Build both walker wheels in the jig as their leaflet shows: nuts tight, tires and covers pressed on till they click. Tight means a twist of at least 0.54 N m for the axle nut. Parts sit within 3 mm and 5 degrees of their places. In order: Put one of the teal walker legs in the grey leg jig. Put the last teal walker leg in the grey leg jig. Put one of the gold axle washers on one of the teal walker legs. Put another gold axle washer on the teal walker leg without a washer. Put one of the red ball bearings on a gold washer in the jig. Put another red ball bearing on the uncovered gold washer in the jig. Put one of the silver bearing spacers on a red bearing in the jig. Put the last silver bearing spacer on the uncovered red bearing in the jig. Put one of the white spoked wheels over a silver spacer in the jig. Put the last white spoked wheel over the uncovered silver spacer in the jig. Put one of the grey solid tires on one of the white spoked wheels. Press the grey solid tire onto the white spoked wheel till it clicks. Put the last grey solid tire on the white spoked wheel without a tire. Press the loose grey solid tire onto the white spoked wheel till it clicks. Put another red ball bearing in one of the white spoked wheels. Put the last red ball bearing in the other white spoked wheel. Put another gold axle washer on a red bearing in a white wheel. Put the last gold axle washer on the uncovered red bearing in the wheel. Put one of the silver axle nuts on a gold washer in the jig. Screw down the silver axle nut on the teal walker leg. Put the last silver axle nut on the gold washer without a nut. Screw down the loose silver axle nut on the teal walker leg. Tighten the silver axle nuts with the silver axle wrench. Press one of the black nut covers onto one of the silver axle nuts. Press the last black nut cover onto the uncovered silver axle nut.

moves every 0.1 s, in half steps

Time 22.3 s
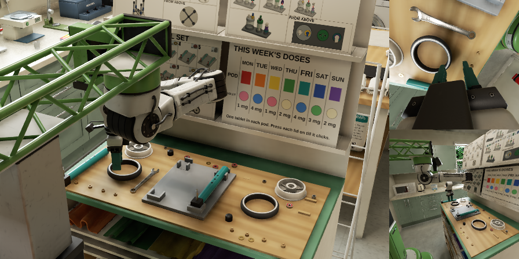C528 R430745636500600500510500401042e512664625

R395512529500422500500
R395512529500420500500
R395512526501422501500
R398512526501424501500
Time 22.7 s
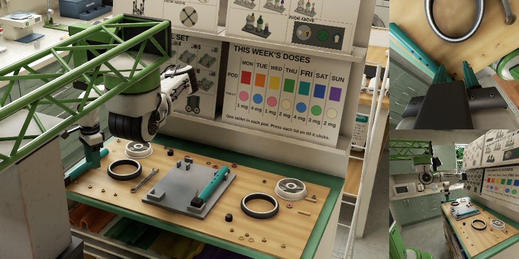C528 R407748642500600500563500422042e489665636

R405512525500428500500
R425510520500444500500
R449506513501462501500
R474502505501480501500
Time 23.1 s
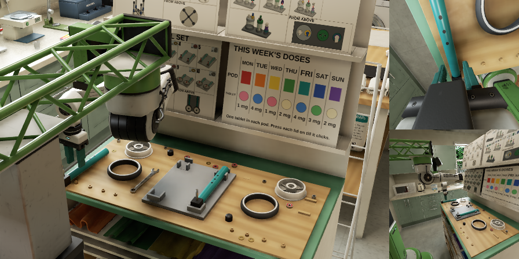C528 R393750646500600500587500450042e473667640

hold
hold
hold
hold
R500514500
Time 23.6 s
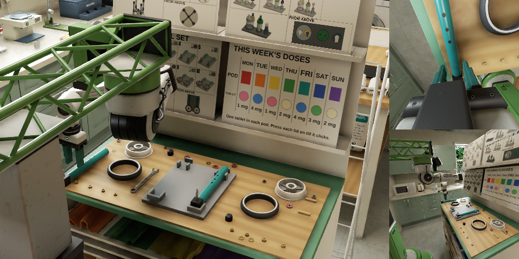C528 R393750646500600500587500451042e472667640

R500530497e499526496
R499540496499500501500
R500538497
R499534499
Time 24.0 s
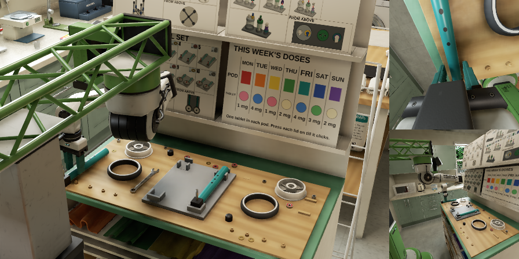C528 R393758645500600500587500451042e471672639

R499526499500500500460
R500514500500500500460
R501504499500500500460
hold
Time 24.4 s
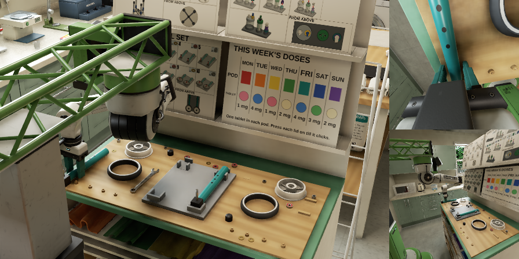C528 R393761645500600500587500451042e470675639

hold
R500500500500500500465
hold
hold
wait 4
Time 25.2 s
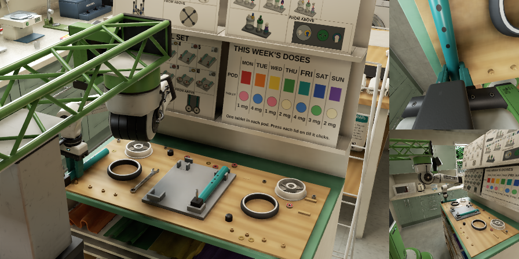C528 R393761645500600500587500451027e471675639

R500472500
R507442499
R538426491501498499500
R575432480
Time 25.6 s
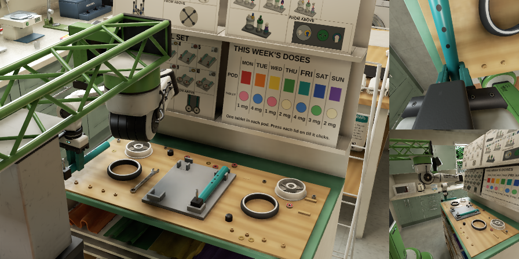C528 R396752645500600500587500451027e475668639

R607456472501498499500
R622484468
R628500466501498499500
R631502466
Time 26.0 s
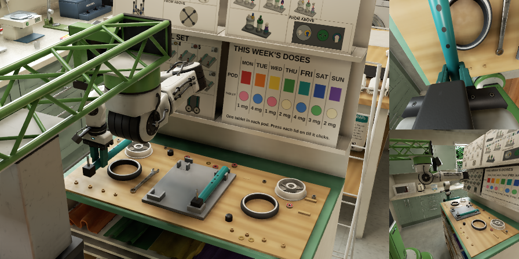C528 R420747638500600501588501452027e498662633

R631500466501498499500
R631500466e613478424
R628500466501496499500e611480413
R628500466e602470407
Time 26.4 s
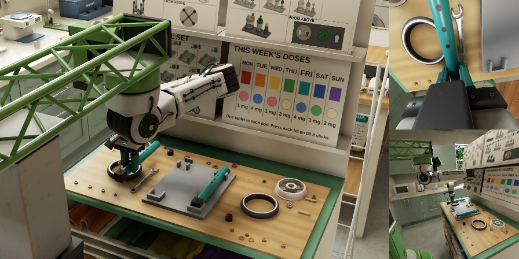C528 R444747632500600502589501454027e523657617

R627500467501498499500e591466401
R619502468500498497500
R590508475
R557514484
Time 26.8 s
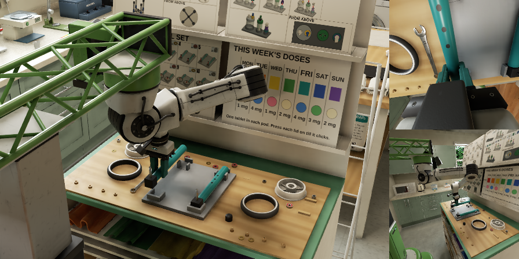C528 R472748625501600503590500456027e539651597

R527508493
hold
hold
hold
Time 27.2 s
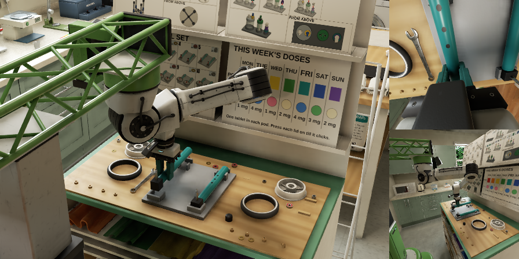C528 R475749624501600503590500456027e541650595

R500506500503498500500
R499514499
R499518499501500499500
R500518500
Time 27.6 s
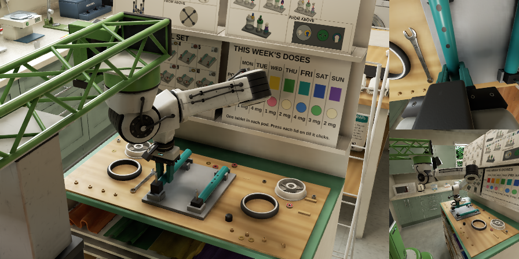C528 R475752624502600504590500456027e541652595

R500514500
R499508499
R497502497
R497502494
